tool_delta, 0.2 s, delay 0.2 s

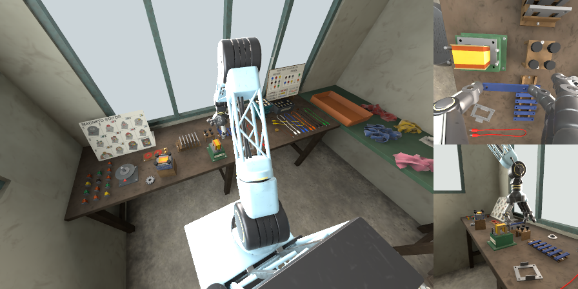R 28 778 800, 0 100 1, -36 -1 93, 91, tips 0 -59 176, 30 100 175, 0 55 178, -30 106 172. Camera 924, 0 76 65, 100 0 0

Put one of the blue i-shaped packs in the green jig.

R521431503501500500485t500510500i500500500m500485499r500501499
